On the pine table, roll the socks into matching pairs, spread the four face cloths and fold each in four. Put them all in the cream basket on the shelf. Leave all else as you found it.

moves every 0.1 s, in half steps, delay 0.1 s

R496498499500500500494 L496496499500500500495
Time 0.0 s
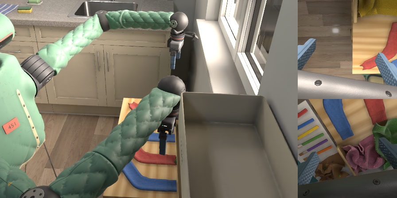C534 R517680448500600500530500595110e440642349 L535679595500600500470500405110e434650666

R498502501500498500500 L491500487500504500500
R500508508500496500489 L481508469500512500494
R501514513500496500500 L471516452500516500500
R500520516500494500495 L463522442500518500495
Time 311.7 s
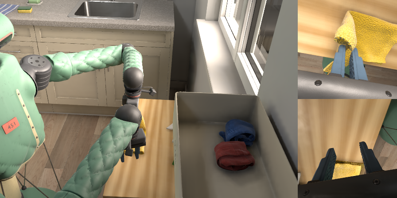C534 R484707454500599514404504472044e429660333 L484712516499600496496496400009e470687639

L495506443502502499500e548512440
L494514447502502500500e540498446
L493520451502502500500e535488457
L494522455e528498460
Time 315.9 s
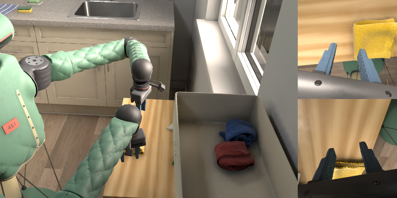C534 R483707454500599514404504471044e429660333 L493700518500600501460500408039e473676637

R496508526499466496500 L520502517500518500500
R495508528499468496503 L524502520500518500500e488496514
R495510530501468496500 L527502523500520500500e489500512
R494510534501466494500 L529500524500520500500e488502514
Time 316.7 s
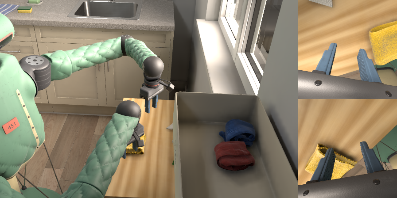C534 R483712467500599513429509430047e438664342 L505702527500600500436500423039e468675643

R494512540499466494500 L534502529500518500497
R495512538499468496503e527506533 L534502529500518500500
R495512538499468496500 L532502528500520498500
R495512536501468496500 L531502526500520498500
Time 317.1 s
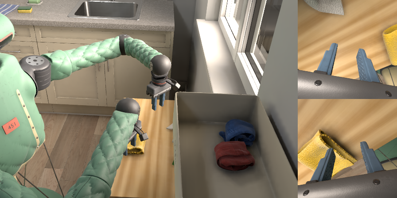C534 R482715475500599512448511415050e443666348 L513704534499600500427499432036e465676646

R494510534501466496500 L529502524500518498500
R494510532499466496500 L530502522500518500500
R495510528499468494500 L524500520500520500500
R496508524499468494500 L520500517500520500500
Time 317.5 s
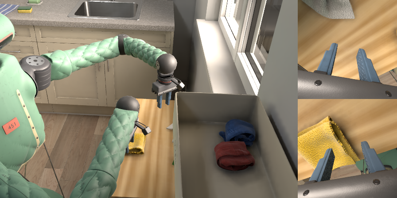C534 R481718483500599512471511405050e447667354 L520705539499600500418500443036e463676647

R498504518501468496500 L515500514500518498500
R496502516501470496500 L512498511500516498500
R496500509500480498500 L507498506500510500500
L502498500500504500500
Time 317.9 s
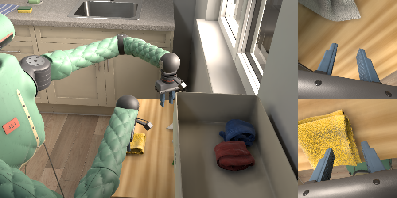C534 R481719487500599512494512401050e450668358 L524705542500600500411500454036e462677648

hold
R499498498 L496496499
hold
hold
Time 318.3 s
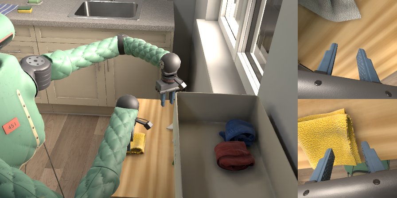C534 R481720487500599512495512401050e450669358 L524706542500600500411500455036e462677648

hold
L496494499
hold
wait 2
R498508500
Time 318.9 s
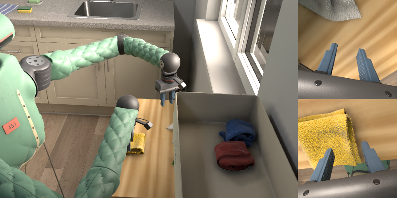C534 R481720487500599512494512401050e450669358 L523705542500600500411500455036e461677648

R498522501
R498528501
R498528501
R498524500
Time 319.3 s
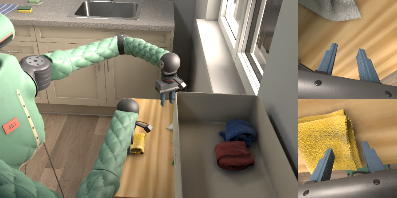C534 R481724487500599512494512401050e450671358 L523705542500600500411500455036e461677648

R498520500
R498514500
R498510500
R498508500
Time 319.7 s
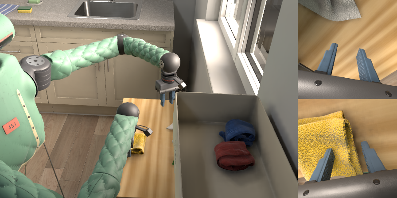C534 R481729487500599512494512401050e450674359 L523705542500600500411500455036e461677648

R498508500500500500490
R497506503502500499500
R498504510506500499480
R499504512506500499500
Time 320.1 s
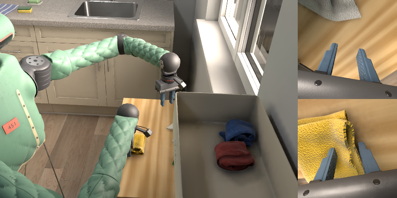C534 R481730488501599514494514401031e450675358 L523705542500600500411500455036e461677648

R499506512506500499490
R499504514508500500490
R497506512506500499490
R498506510504500499490
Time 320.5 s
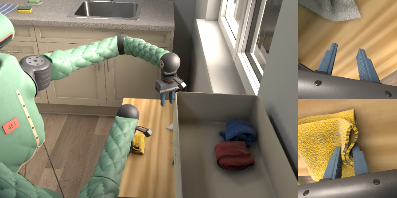C534 R481730491501598520495520402019e450678358 L523705542500600500411500455036e462677648

R498504510502500500490
R499504506500500500494
R499504506500500500494
R497504503500500500494
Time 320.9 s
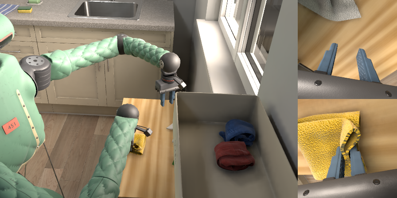C534 R481729492501598521495521402011e450679359 L523705542500600500411500455036e461677648

hold
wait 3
R499496504498500500500
R500486510496500499500
R499474514496500499500
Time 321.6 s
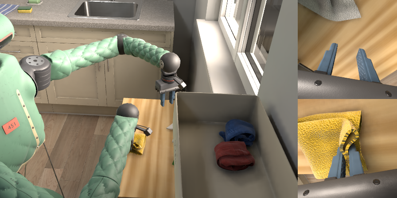C534 R481728493501598521494521402008e451678359 L523705542500600500411500455036e462677648

R498466516496500501500e515476522
R498456516e515472524
R499452514498500500500
R499448512496506499500
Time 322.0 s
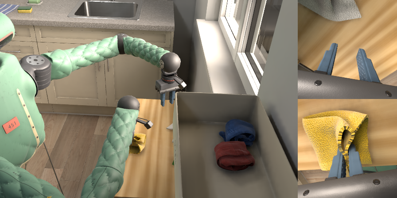C534 R482722496500598518494518402007e453672363 L523705542500600500411500455036e461676649

R501446513496514501500 L499498498
R505440514496518501500
R505434512496518501500
R506434510496518501500
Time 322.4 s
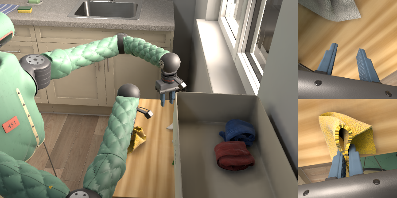C534 R483710499502599515485515402007e456662369 L523705542500600500411500455036e461675648

R506438508496518501500
R504446507496520501500
R503458505496518501500
R501478502496512499500
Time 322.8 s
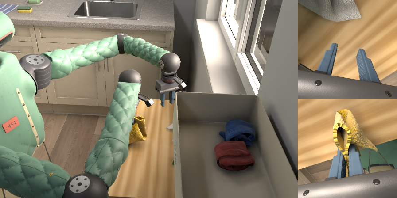C534 R484699501503599511474512404007e457656372 L523705542500600500411500455036e461675648

R500490500
hold
hold
hold
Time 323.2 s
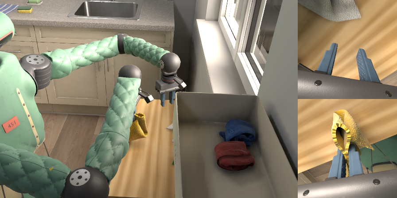C534 R484696501503599510469510406007e458653373 L523705542500600500411500455036e461675648

hold
hold
hold
hold
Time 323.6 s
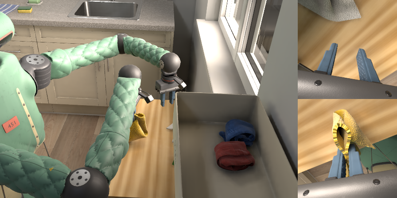C534 R484696501503599510469510406007e458653373 L523705542500600500411500455036e461675648

hold
hold
hold
hold
hold
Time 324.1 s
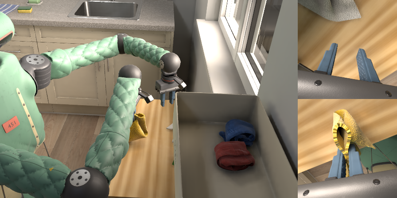C534 R484696501503599510469510406007e458653373 L523705542500600500411500455036e461675648

hold
hold
R505504497502494500500
R511510497502490500500
R517518498502486499500
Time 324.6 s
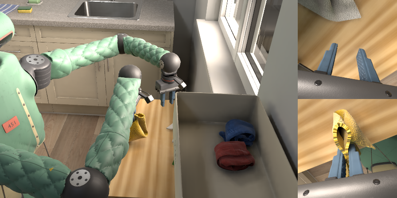C534 R485697501503599510470511405007e458654373 L523705542500600500411500455036e461675648

R519518498504486499500
R515522497504486499500
R511524497504486499500
R503528497504488499500
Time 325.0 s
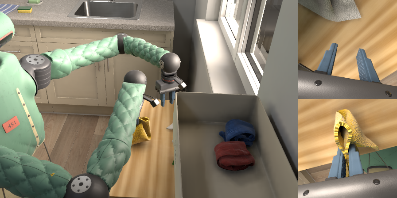C534 R489702501502599513481513403007e458660372 L523705542500600500411500455036e461675648

R499528494504490499500
R496532491507490498500
R495536488507490498500
R496536485506490499500
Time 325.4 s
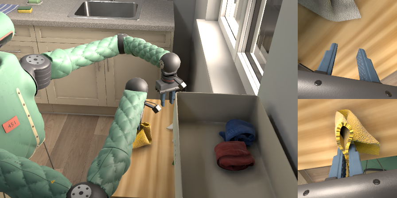C534 R490708500502599516488516402007e457664370 L523705542500600500411500455036e461675648

R496536485506490499500
R494534482506492499500
R493534480
R493532478504500499500
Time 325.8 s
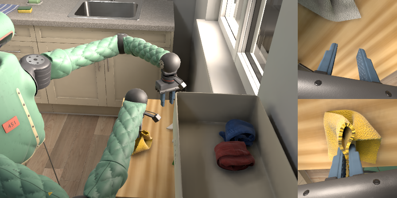C534 R489717496501598521495521402007e453673363 L523705542500600500411500455036e461675649

R493532480504500499500
R493528480504500499500
R494518484
R496508491
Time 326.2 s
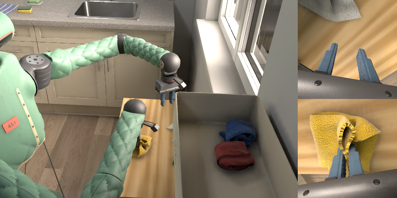C534 R488724492501597523494523403007e451677359 L523705542500600500411500455036e461675649

hold
hold
hold
R495498497502508499500
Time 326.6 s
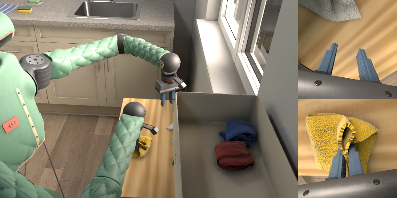C534 R488725491501597523494523403007e450678358 L523705542500600500411500455036e461675649

R491502494504518499500
R490504491504522499500
R488504491504522499500
R490502491504522501500
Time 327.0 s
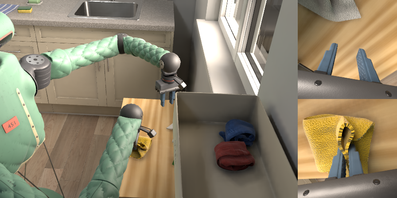C534 R486726490505597525481526405007e448679356 L523705542500600500411500455036e461675649

R492502492504522501513
R492498490502514499500
R493494486500506498524
R494488484
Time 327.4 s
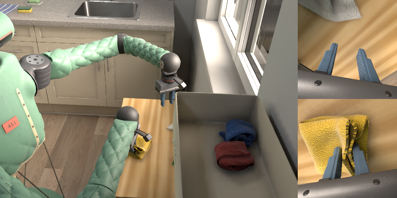C534 R485726488508596526471528408034e446680353 L523705542500600500411500455036e461675649

R492484482500500500506
R494476482
R495466486
R496458493e502474500
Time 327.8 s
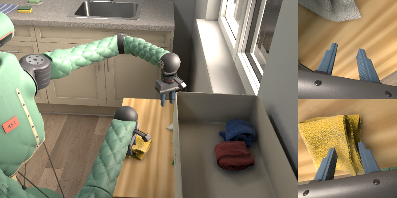C534 R484723485509596526471528408040e444679350 L523705542500600500411500455036e461675649

R496456499
R498470501
hold
hold
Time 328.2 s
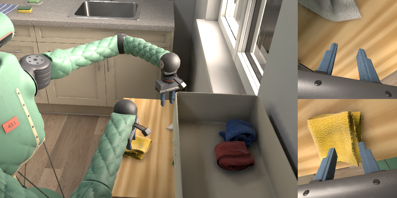C534 R484716485508596526471527408040e444674350 L523705542500600500411500455036e461676649

R497494487499512504500 L489498485500492500500
R494490474496524507500 L478498472500484500503
R492488465496528507500 L468498461502480499500
R491486461496528507500 L465498457502480499500
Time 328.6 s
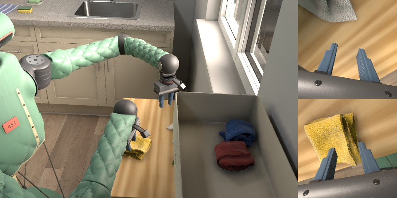C534 R483715481508597524461525412040e443673349 L521706538500600500414500448038e463676647

R491484454496530507500 L463500450500478498500
R489482452496530507500 L461500447500478500500
R488484450496530509500 L457500446502480500500
R488484448496530509500 L455500442502480500503e536506463
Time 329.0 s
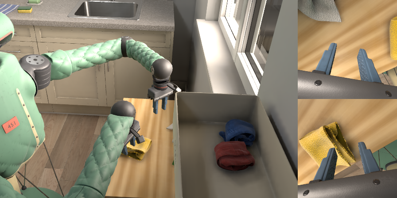C534 R482713472507598519441520422040e439670343 L513706528500600501424501436039e467677643

R489484446496530507500 L455500442500480498500
R489482446496530507503 L453500439500478498500
R488482450496530507500 L455502442500478500500
R487484452496530509500 L455502442500480500500
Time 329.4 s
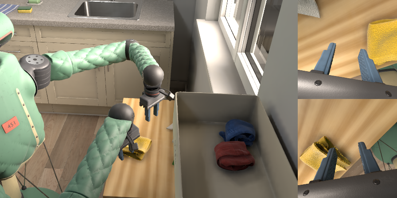C534 R480710461505599516424514436040e433667336 L504707516501600502434503425042e474678635

R489486454496530509500 L456504444500480500500
R491488461496528507500 L459504447502480500503
R492488465496528507500 L461504449502480500500e534504453
R493490471496528507500 L464504452500480498504e531490458
